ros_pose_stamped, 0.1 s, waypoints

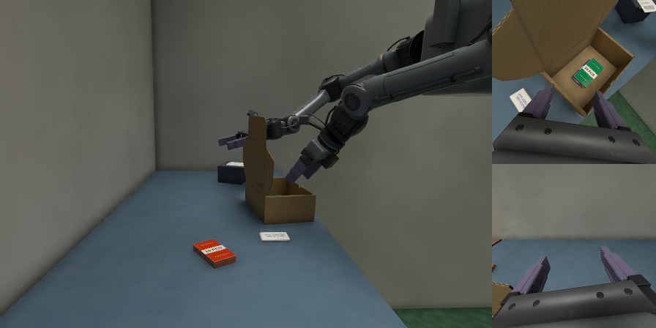R 724 -261 183, 92 31 -25, 32 -95 0, 94. L 517 76 138, 44 -45 -78, -71 -71 1, 73. Base. Camera 723 914 325, -6 -98 -18, -100 6 3
right_pose: {position: {x: 0.7235, y: -0.2610, z: 0.1826}, orientation: {x: -0.778, y: -0.131, z: -0.606, w: 0.099}}
right_gripper: {position: 0.0940}
left_pose: {position: {x: 0.5175, y: 0.0762, z: 0.1381}, orientation: {x: 0.872, y: -0.360, z: 0.304, w: 0.132}}
left_gripper: {position: 0.0730}
base: {forward: 0.0000, left: 0.0000, turn_left: 0.000}

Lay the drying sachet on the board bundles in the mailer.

right_pose: {position: {x: 0.7230, y: -0.2600, z: 0.1834}, orientation: {x: -0.780, y: -0.131, z: -0.604, w: 0.101}}
left_pose: {position: {x: 0.5100, y: 0.1168, z: 0.1381}, orientation: {x: 0.913, y: -0.244, z: 0.315, w: 0.088}}
base: {forward: -0.0001, left: 0.0005, turn_left: 0.000}
